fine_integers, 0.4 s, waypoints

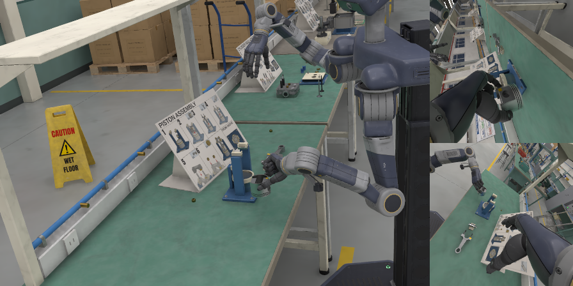R 394 -300 353, 0 0 -100, 50 87 0, 96, tips 15 -12 123, 21 106 124, 4 106 125, -13 107 122, -28 104 102. L 439 157 101, 80 -18 -58, 22 97 1, 41, tips 16 -9 125, 15 -83 125, 6 -45 63, -10 -43 56, -22 -41 51. Base. Camera 466 1600 874, 7 -92 -39, -99 -2 -13
39378,-30014,35296,8081,30311,-9,9600,1495,-1208,12305,2109,10567,12423,397,10634,12532,-1252,10670,12162,-2813,10437,10222,43944,15663,10129,2507,21753,-1201,4069,1565,-855,12465,1480,-8346,12548,624,-4500,6252,-1008,-4252,5592,-2175,-4134,5105,0,0,0

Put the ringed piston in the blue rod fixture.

39375,-30056,35280,8081,30308,-8,9600,1492,-1200,12307,2112,10562,12425,393,10631,12533,-1256,10666,12164,-2815,10434,10224,41521,5453,11851,3550,21600,-1833,2575,1521,-3158,12201,1662,-6072,12255,624,-4502,6243,-1014,-4315,5570,-2108,-4050,5172,-1,-4,1
